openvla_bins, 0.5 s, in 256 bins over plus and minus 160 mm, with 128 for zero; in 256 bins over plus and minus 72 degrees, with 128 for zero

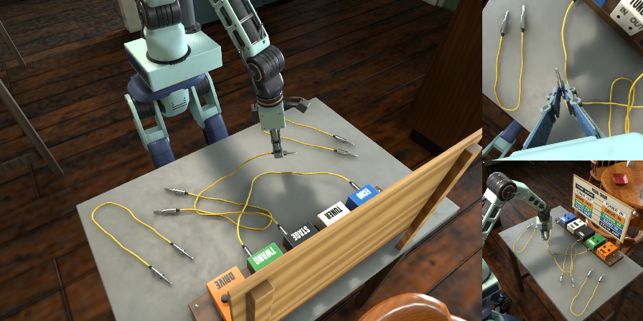R 105 -32 928, 19 65 74, -2 75 -66, 12. Base. Camera 769, -2 -66 -75

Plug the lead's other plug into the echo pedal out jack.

181 150 119 130 170 176 0 128 128 128
